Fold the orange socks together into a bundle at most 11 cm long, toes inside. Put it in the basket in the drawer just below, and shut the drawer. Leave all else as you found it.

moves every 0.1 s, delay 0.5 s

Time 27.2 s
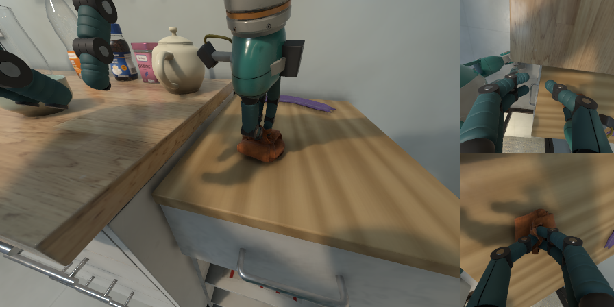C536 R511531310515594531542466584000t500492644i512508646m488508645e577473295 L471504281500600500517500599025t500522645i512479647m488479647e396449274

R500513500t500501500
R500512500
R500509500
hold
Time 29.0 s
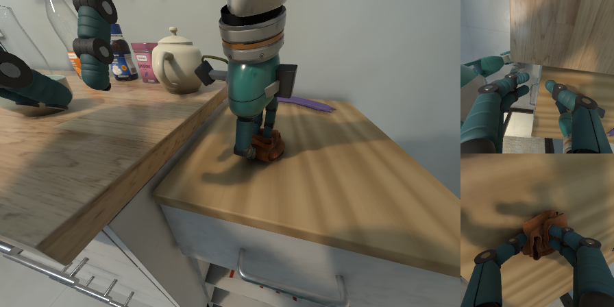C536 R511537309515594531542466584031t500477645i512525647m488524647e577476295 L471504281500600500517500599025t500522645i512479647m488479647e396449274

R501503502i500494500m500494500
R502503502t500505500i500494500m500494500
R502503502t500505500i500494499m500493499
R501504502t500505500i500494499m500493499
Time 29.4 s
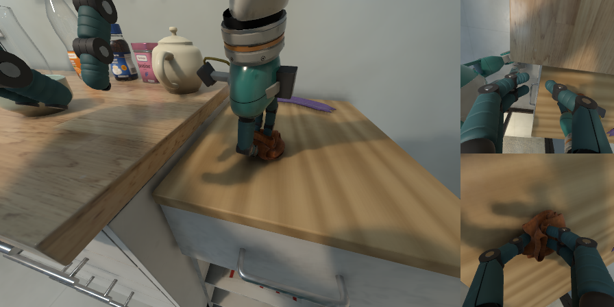C536 R511537310515594531542465584021t500482645i512521647m488520647e577476295 L471504281500600500517500599025t500522645i512479647m488479647e396449274

R501504502t500506499i500494499m500493499
R501504501t500506499i500497499m500498499
Rt500511495i500492497m500491496
Rt500522489i500482493m500481492
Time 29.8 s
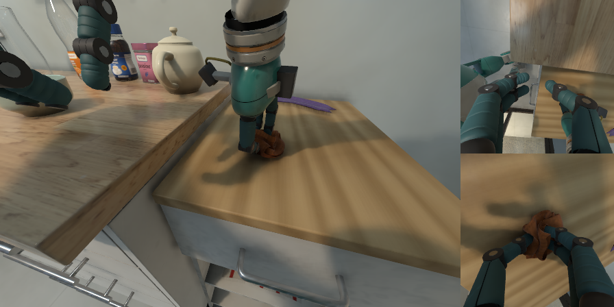C536 R512537311515594531542465584013t500486646i512517647m488515647e577476295 L471504281500600500517500599025t500522645i512479647m488479647e396449274

R502499502t500530480i500474488m500473487
R503488505
R504475507
R504466508t500528482e505477501
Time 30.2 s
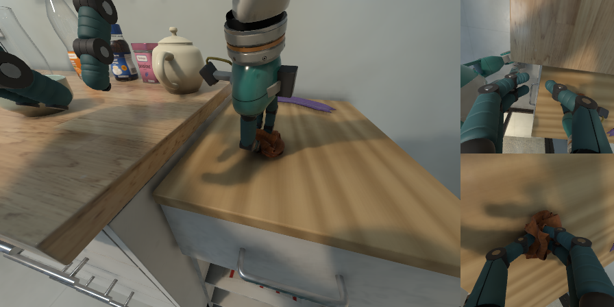C536 R512537311515594531542465584008t500489646i512515647m488514647e578476295 L471504281500600500517500599025t500522645i512479647m488479647e396449274

R503462505e504474501
R501458502e502464500
R500458500e501463500
R500463500e500471499
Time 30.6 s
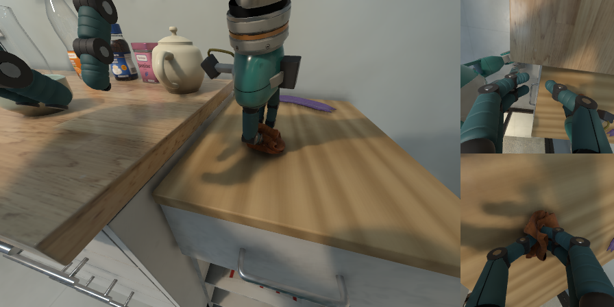C536 R512534312515594531542466584003t500492644i512512646m488512646e578474295 L471504281500600500517500599025t500522645i512479647m488479647e396449274

R500474500e500478498
R500486500e500486498
R500497500e500495499
hold
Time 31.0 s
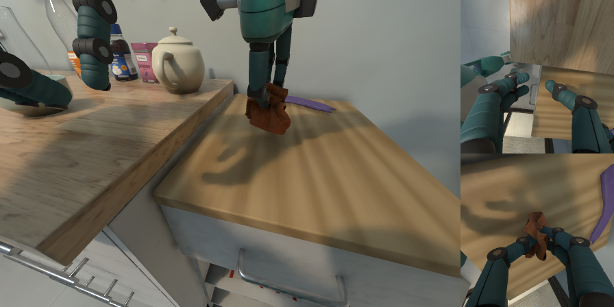C536 R513514314515594531542465584003t500492644i512512646m488512646e580458295 L471504281500600500517500599025t500522645i512479647m488479647e396449273

hold
hold
hold
hold
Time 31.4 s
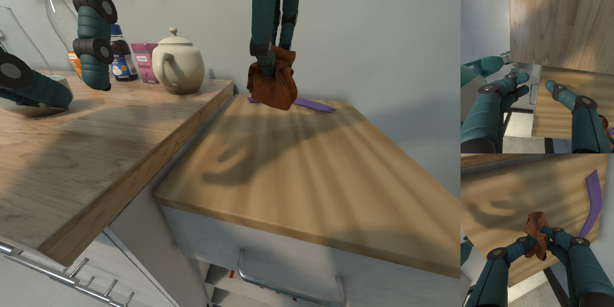C536 R514507314516594531542466584003t500492644i512512646m488512646e580452295 L471504281500600500517500599025t500522645i512479647m488479647e396449273

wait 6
B494501497
B484502491
B473502484
B463503479
B454505474
B447506469
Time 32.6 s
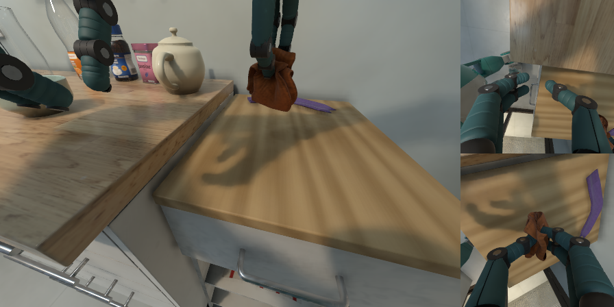C536 R514507314516594531542466584003t500492644i512512646m488512646e580452293 L471504281500600500517500599025t500522645i512479647m488479647e396449273

B441506466
B437507464
B435507463
B435508462
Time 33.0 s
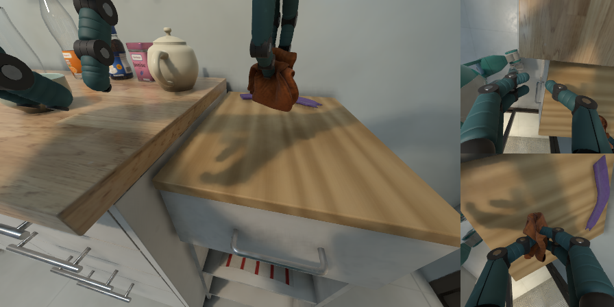C536 R514507314516594531542466584003t500492644i512512646m488512646e580452290 L471504281500600499517501599025t500522645i512479647m488479647e397449271

L499500500 B437507463
B441507465
B447506469
B453505473
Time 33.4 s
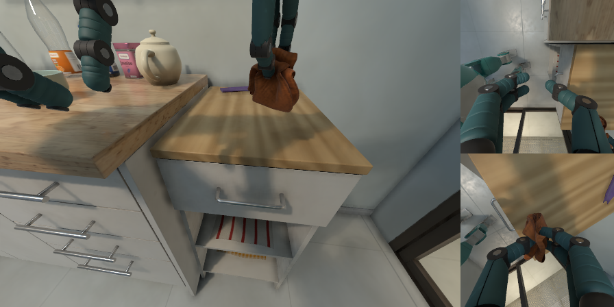C536 R514507314515594531542466584003t500492644i512512646m488512646e580452294 L471504281500600500517500599025t500522645i512479647m488479647e396449273

B461504478
B471503483
B481501489
hold
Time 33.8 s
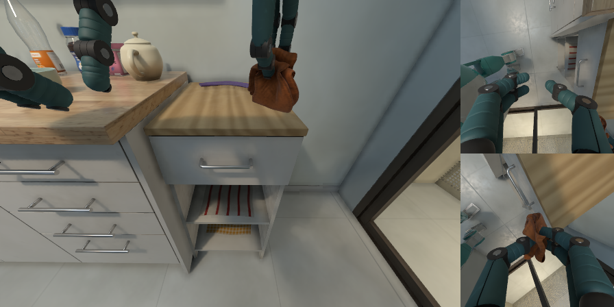C536 R514507314515594531542465584003t500492644i512512646m488512646e580452295 L471504281500600500517500599025t500522645i512479647m488479647e396449274

hold
hold
hold
hold
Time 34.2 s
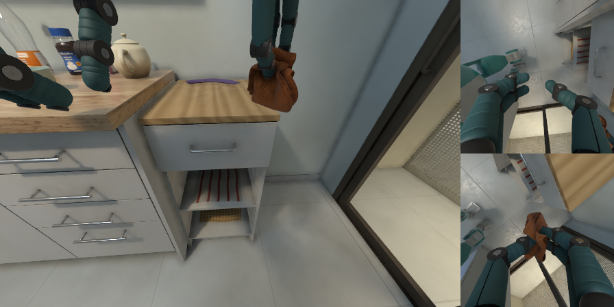C536 R514507314515594531542465584003t500492644i512512646m488512646e580452295 L471504281500600500517500599025t500522645i512479647m488479647e396449274

hold
hold
hold
hold
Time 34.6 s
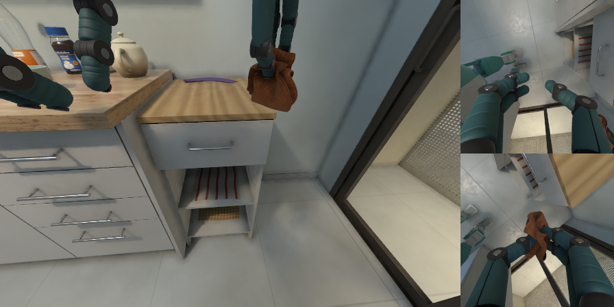C536 R514508314516594531542466584003t500492644i512512646m488512646e580452294 L471504281500600500517500599025t500522645i512479647m488479647e396449273

hold
hold
hold
hold
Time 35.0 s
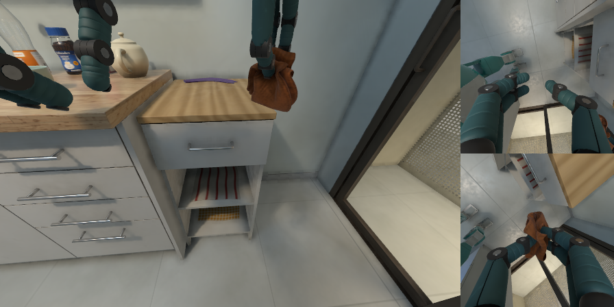C536 R514507314516594531542465584003t500492644i512512646m488512646e580452295 L471504281500600500517500599025t500522645i512479647m488479647e396449273

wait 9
L504509515505498500500t500501500i500499500m500499500
L509519531511496500500
L512526540514495500500
L512528544516495500500t500501500i500499500m500499500
L512530545517495500500
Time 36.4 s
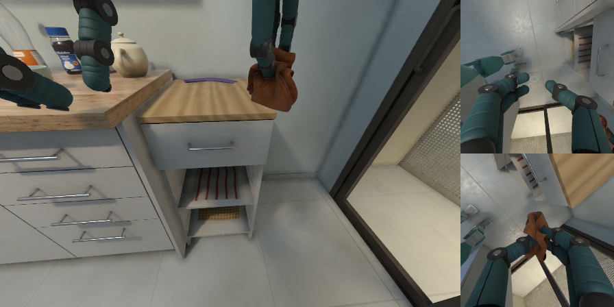C536 R514507314516594531542466584003t500492644i512512646m488512646e580452294 L471504281500600500517500599025t500522645i512479647m488479647e396449273

L512531545517495499500
L511534543518495499500
L509538540518495499500e514524507
L507542537517495499500
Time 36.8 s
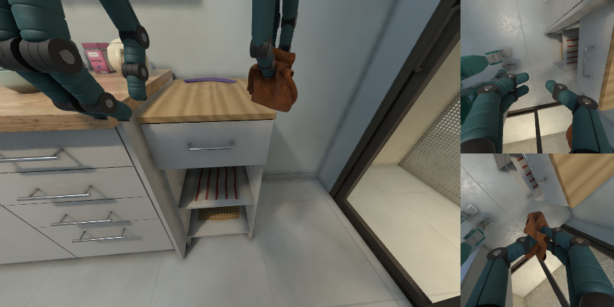C536 R514507314516594531542466584003t500492644i512512646m488512646e580452294 L475513295499599516511485598027t500522645i512479647m488479647e401455277

L505543535517496498500
L504546534517496498500
L504546532516496498500
L504539528514497499500
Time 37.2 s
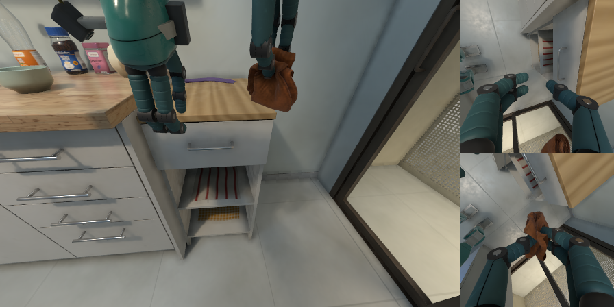C536 R514507314516594531542465584003t500492644i512512646m488512646e580452294 L479527315497592540504460592028t500523645i512478647m488478647e408465281

L503530521512498499500e513524498
L501517511
L500505503
hold
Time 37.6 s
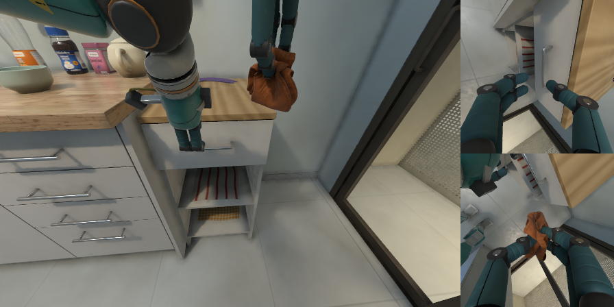C536 R514507314516594531542465584003t500492644i512512646m488512646e580452294 L482546331496580560498440580028t500523645i512478647m488478647e414481282

R500500500 L500500500
hold
L500502503
L500508509
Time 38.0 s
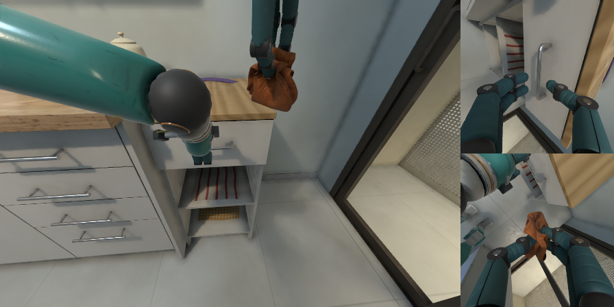C536 R514507314516594531542466584003t500492644i512512646m488512646e580452294 L483556338495571570496430571028t500523645i512478647m488478647e417487281

L499513514
L499513515
L499512514
L499512513
L499512512
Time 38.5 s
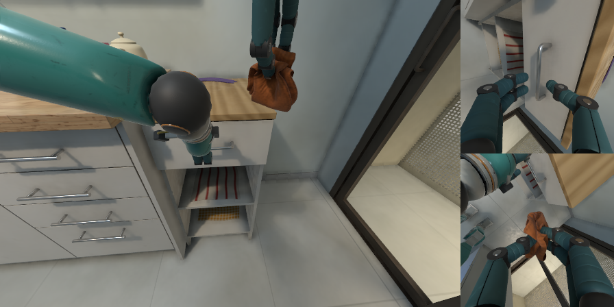C536 R514507314516594531542466584003t500492644i512512646m488512646e580452294 L483557339495571570495430571028t500523645i512478647m488478647e418487281

L499512511
L499510509
hold
L500501501
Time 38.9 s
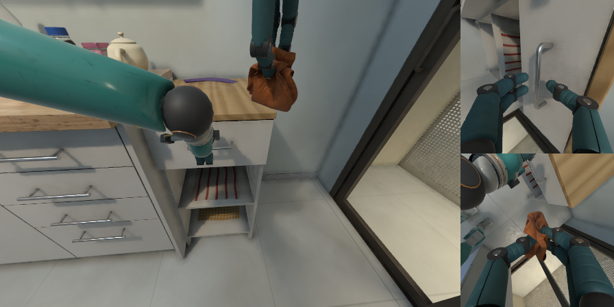C536 R514507314516594531542466584003t500492644i512512646m488512646e580452294 L482562345495571570495430571028t500523645i512478647m488478647e420490281

hold
hold
Lt500495500i500505500m500505500
hold
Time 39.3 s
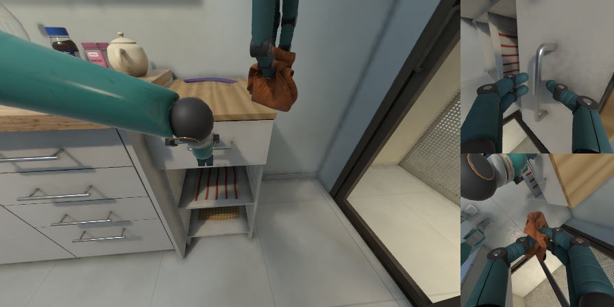C536 R514507314516594531542466584003t500492644i512512646m488512646e580452294 L482567350495571570495430571028t500523645i512478647m488478647e423493281

Lt500495500i500505500m500505500
Lt500495500i500505500m500505500
Lt500495500i500505500m500505500
Lt500495500i500505500m500505500
Lt500495500i500505500m500505500
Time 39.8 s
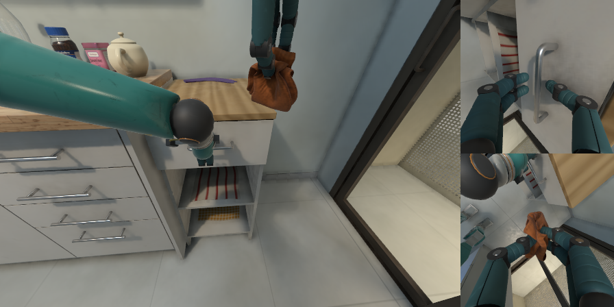C536 R514507314516594531542466584003t500492644i512512646m488512646e580452294 L482567350495571570495430571022t500520645i512481647m488481647e423493281

Lt500495500i500505500m500505500
Lt500495500i500505500m500505500
Lt500501500i500505500m500505500
Lt500499500i500503500m500503500
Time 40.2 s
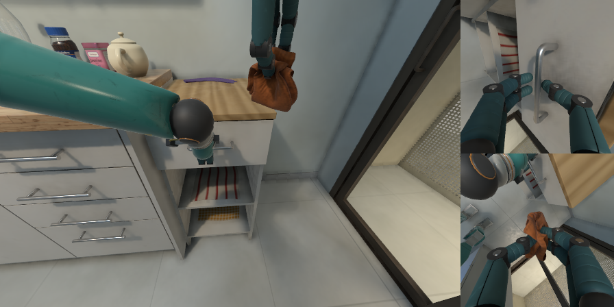C536 R514507314516594531542466584003t500492644i512512646m488512646e580452294 L482567350495571570495430571010t500514645i512487647m488487647e423493281

L501500499t500492497i500505498m500505498
Lt500480490i500513493m500513493
L501500498t500471482i500520488m500521488
L501500496t500471481i500521487m500521487
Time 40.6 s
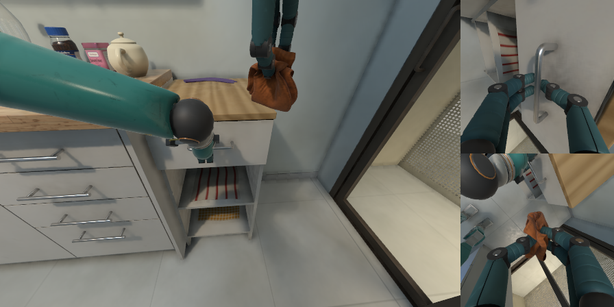C536 R514507314516594531542466584003t500492644i512512646m488512646e580452294 L482567350495571570495429571001t500511646i512492647m488492647e423493281

L501499493i500521488m500521488
L502498491t500475483i500519489m500519489
L502498490i500518490
L502498488
L502498487
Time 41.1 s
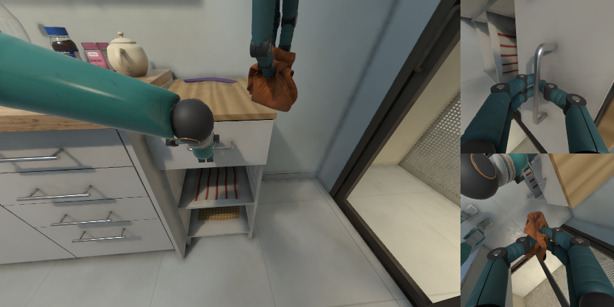C536 R514507314516594531542466584003t500492644i512512646m488512646e580452294 L482567351495571570495429571000t500505644i512497645m488497645e423493280

L502498486
L502497486
L502497487
L502497488e497497500
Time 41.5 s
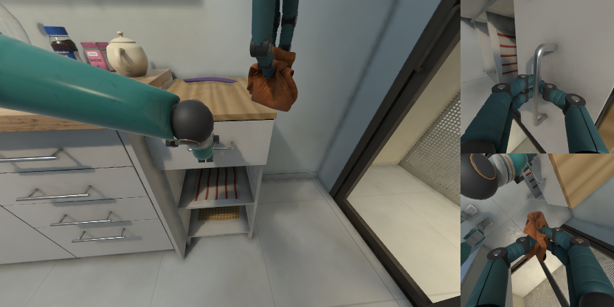C537 R514507314516594531542466584003t500492644i512512646m488512646e580452294 L481568350495571571495429570000t500505643i512498644m488498644e423493280

L501497488t500478485i500518489e497497500
L502497485e496499499
L502497479e495501498
L503497471e493503497
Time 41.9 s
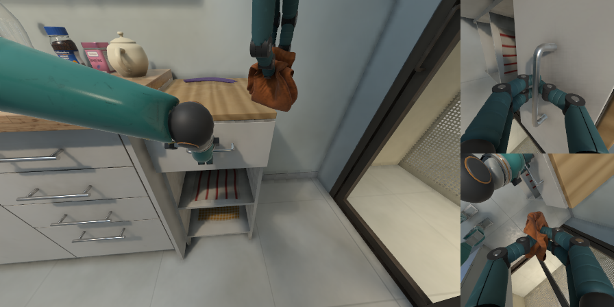C536 R514507314516594531542466584003t500492644i512512646m488512646e580452294 L482568347495571570495430571000t500503642i512498644m488498644e422494280

L503497465e493504496
L503497460e495502497
L504497458e500495502
L504497456e506490506
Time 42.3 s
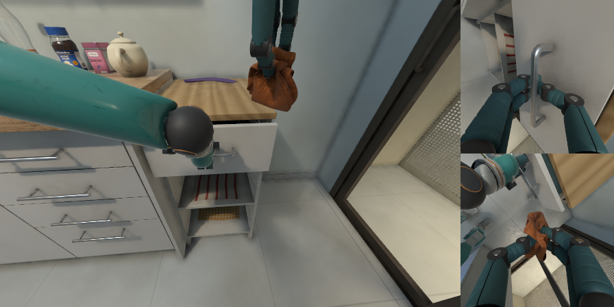C536 R514507314516594531542466584003t500492644i512512646m488512646e580452294 L482568341495571570496429571000t500501642i512498644m488498644e420494279

L503496456e509489508
L503496457e512491507
L503496457e515493506
L503496457e517496505
